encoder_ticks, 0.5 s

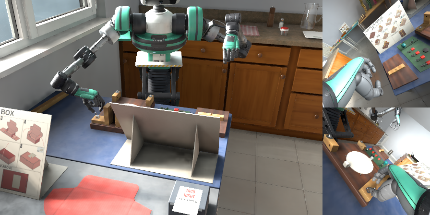R joints 55 40 -29 55 98 -101 -95, 529 -295 849, -3 24 -97, -14 96 24, 21, tips 15 29 124, 24 65 126, 7 65 125, -10 40 66, -21 39 59. L joints 9 61 29 133 73 -96 16, 399 331 1039, 0 0 -100, -98 21 0, 15, tips 18 -26 107, 17 -68 108, 6 -43 74, -10 -40 66, -21 -40 59. Torso joints 234. Base. Camera 1833 27 1542, -89 -1 -46, -1 100 0
2677,2502,1720,2676,3168,893,968,21,15,29,124,24,65,126,7,65,125,-10,40,66,-21,39,59,2148,2737,2380,3564,2875,958,2233,15,18,-26,107,17,-68,108,6,-43,74,-10,-40,66,-21,-40,59,234,0,0,2048

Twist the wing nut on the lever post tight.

2603,2521,1749,2733,3172,980,1023,20,15,29,124,24,64,126,7,64,125,-10,41,66,-21,39,59,2148,2737,2380,3564,2875,958,2233,15,18,-26,107,17,-68,108,6,-43,74,-10,-40,66,-21,-40,58,234,0,0,2048
